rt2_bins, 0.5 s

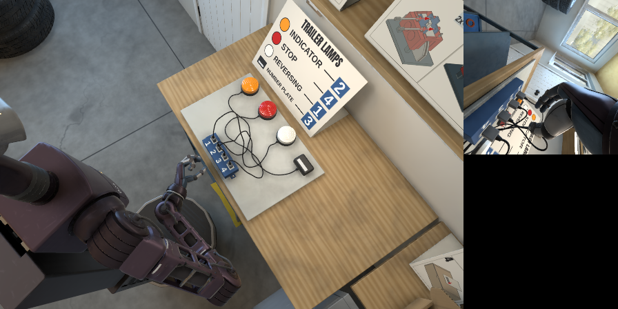R 339 -80 120, 92 -29 -26, 30 95 0, 25, tips 12 21 104, 20 58 105, 5 58 106, -9 34 56, -18 33 50. Base. Camera 212 -374 1056, 22 24 -94, 65 -76 -4

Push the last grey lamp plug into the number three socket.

1 128 128 128 128 128 128 177 128 128 128 128 128 128 128 128 128 128 128 128 128 128 128 128 128 128
